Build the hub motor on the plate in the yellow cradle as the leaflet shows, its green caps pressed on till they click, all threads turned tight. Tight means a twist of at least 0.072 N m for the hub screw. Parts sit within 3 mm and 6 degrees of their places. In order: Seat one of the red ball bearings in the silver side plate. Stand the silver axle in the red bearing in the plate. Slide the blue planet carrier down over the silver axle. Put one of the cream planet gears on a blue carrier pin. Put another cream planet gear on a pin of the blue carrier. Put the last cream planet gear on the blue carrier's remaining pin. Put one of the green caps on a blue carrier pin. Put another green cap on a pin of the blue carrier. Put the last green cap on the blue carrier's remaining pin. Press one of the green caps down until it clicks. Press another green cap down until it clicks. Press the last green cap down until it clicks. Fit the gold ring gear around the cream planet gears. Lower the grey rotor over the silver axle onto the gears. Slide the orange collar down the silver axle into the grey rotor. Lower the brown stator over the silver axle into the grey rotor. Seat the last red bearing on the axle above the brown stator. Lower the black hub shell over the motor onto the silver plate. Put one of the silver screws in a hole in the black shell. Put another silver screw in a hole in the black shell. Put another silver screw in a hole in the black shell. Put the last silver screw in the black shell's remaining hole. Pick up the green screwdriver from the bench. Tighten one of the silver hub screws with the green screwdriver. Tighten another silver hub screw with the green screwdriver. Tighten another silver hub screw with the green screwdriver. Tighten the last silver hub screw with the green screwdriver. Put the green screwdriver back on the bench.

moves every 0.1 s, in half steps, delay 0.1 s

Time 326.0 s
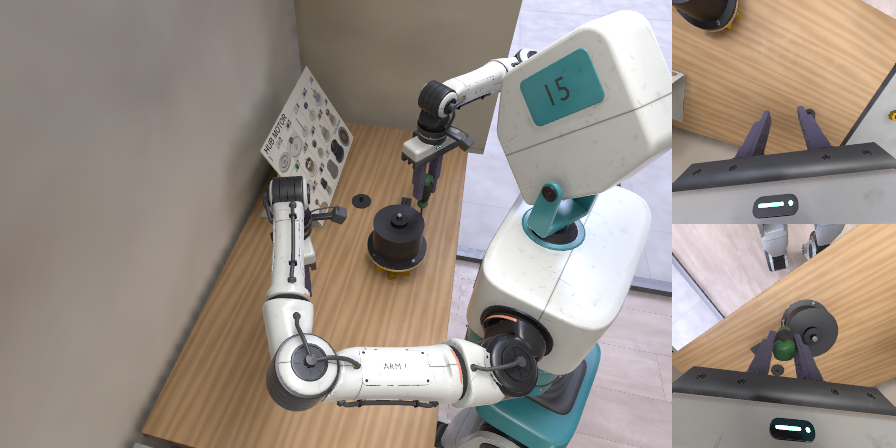C549 R541709454500600500418500443032e600655498 L469711392500600500525500403050e477653318

R501504502499610502500e512480495
R501504502500610500500
R500504500500610500500
R500504500500608500500e508480494
R502504501500608500500
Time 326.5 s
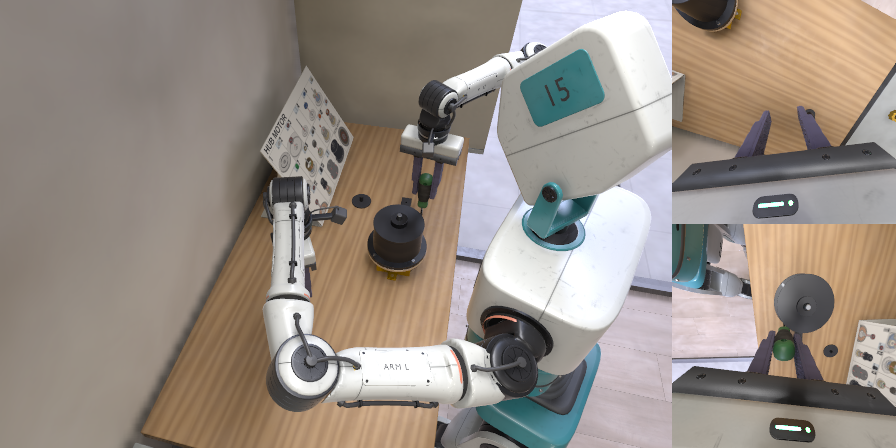C549 R542709454500600500414500552032e603651497 L469711392500600500525500403050e477653318

R502504501500610500500
R502504501500610500500
R502504501500610500500e508478492
R502504501500610500500
R501504498500610500500
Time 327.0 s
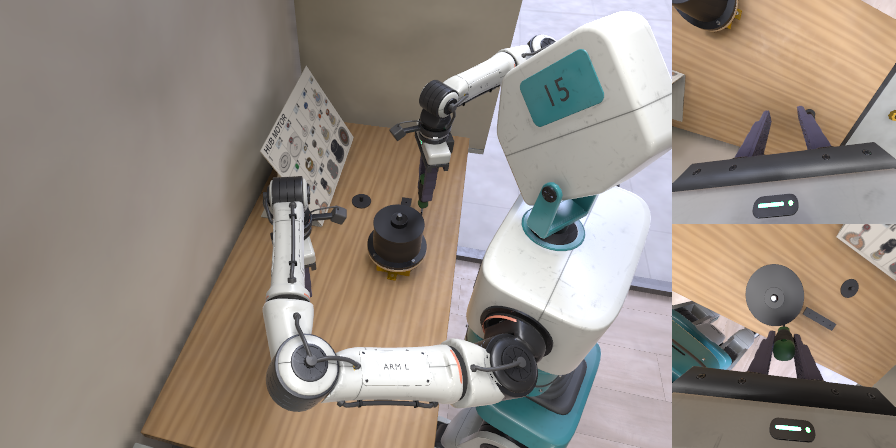C549 R542709454500600500501500600032e605645495 L469711392500600500525500403050e477653318

R501504498500608500500e506474487
R501504498500608500500
R501504498500610500500
R501504498500610500500
R500504500500606500500e504474485
